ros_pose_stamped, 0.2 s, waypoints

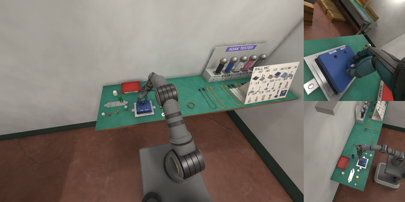R 515 122 837, -7 -1 -100, -31 95 1, 21, tips 13 22 105, 20 56 106, 6 56 105. Base. Camera 15 145 1470, 62 -12 -78, -18 -98 0
pose: {position: {x: 0.5151, y: 0.1220, z: 0.8369}, orientation: {x: 0.155, y: -0.987, z: 0.002, w: 0.034}}
gripper: {position: 0.0210}
thumb: {thumb_x: 0.0131, thumb_y: 0.0223, thumb_z: 0.1047}
index: {index_x: 0.0196, index_y: 0.0559, index_z: 0.1057}
middle: {middle_x: 0.0056, middle_y: 0.0560, middle_z: 0.1048}
base: {forward: 0.0000, left: 0.0000, turn_left: 0.000}

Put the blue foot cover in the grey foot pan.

pose: {position: {x: 0.5152, y: 0.1224, z: 0.8324}, orientation: {x: 0.155, y: -0.987, z: 0.006, w: 0.036}}
gripper: {position: 0.0056}
thumb: {thumb_x: 0.0142, thumb_y: 0.0326, thumb_z: 0.1025}
index: {index_x: 0.0187, index_y: 0.0495, index_z: 0.1042}
middle: {middle_x: 0.0056, middle_y: 0.0525, middle_z: 0.1037}
